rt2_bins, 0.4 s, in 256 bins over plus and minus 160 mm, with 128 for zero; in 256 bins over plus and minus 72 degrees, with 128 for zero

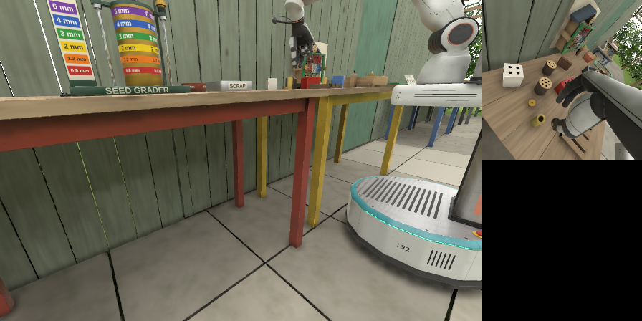R 680 152 938, 1 -1 -100, 24 -97 1, 40, tips 21 35 176, 34 97 178, 9 97 178, -14 58 93, -30 56 84. Base. Camera -35 1262 807, 69 -64 -33, -68 -73 -2

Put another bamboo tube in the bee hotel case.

0 140 147 105 128 128 121 179 128 128 128 128 128 128 128 128 128 128 128 128 128 128 128 128 128 128
